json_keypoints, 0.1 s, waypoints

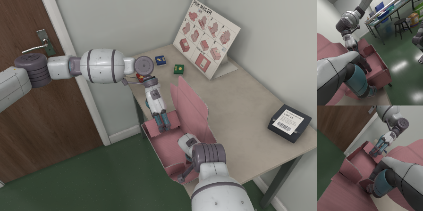R 753 -85 49, 26 1 -97, 24 97 7, 0, tips 20 47 152, 28 64 153, 5 63 154. L 756 129 58, -1 -11 -99, 24 97 -11, 54, tips 22 -24 153, 30 -96 154, 6 -99 154. Base. Camera 390 -424 864, 39 57 -72, 78 -62 -7
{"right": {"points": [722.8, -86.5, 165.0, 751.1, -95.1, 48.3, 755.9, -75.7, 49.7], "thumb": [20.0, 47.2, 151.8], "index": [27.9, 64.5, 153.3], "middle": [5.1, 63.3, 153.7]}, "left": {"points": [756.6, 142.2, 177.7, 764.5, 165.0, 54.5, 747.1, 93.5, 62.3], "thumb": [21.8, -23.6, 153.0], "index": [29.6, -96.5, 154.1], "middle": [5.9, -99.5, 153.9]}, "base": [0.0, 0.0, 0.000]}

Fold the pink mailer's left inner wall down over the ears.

{"right": {"points": [724.9, -86.0, 160.1, 751.7, -94.4, 43.0, 756.5, -75.0, 44.4], "thumb": [28.1, 79.1, 136.9], "index": [29.0, 42.1, 142.2], "middle": [6.6, 52.2, 148.4]}, "left": {"points": [758.3, 146.1, 155.8, 763.6, 163.0, 33.7, 750.2, 107.8, 38.8], "thumb": [21.7, -26.0, 152.6], "index": [29.6, -92.9, 153.7], "middle": [5.9, -97.0, 154.2]}, "base": [0.7, -0.3, 0.000]}
